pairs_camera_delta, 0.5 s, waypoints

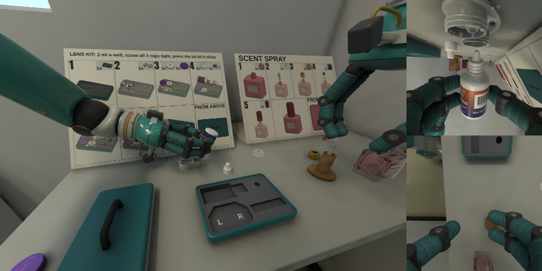R 228 -2 200, 0 90 43, -30 -41 86, 32, tips 0 -25 145, 12 24 147, -12 24 147. L 3 12 320, 96 20 22, -11 -43 89, 26, tips 0 22 145, 12 -21 146, -12 -21 146. Base. Head -14 26. Camera 216, 0 -90 -44

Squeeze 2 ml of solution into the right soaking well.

R: grip=+1 thumb thumb_x=+0 thumb_y=-1 thumb_z=+0 index index_x=+0 index_y=+0 index_z=+0 middle middle_x=+0 middle_y=+0 middle_z=+0 | L: position x=+0 y=+0 z=+0 grip=-14 thumb thumb_x=+0 thumb_y=-13 thumb_z=-4 index index_x=+0 index_y=+9 index_z=-3 middle middle_x=+0 middle_y=+11 middle_z=-4 | head pan=+0.0 tilt=-0.1
